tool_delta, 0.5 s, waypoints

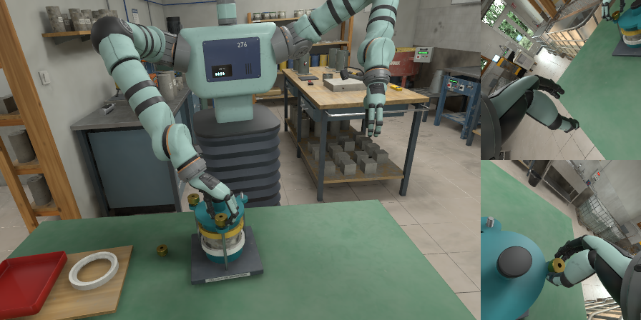R -70 397 554, 0 100 1, 87 1 -49, 30, tips 13 18 104, 21 60 105, 5 60 104. L 324 270 736, 0 100 0, 18 0 98, 55, tips 13 -5 105, 20 -73 106, 5 -73 105. Base. Camera 574, -3 42 91, 100 7 0

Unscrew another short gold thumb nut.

R498502498498499632501t500499500i499501500m500500501 L497500501500500500501t500500500i500500500m500500500 B500500500
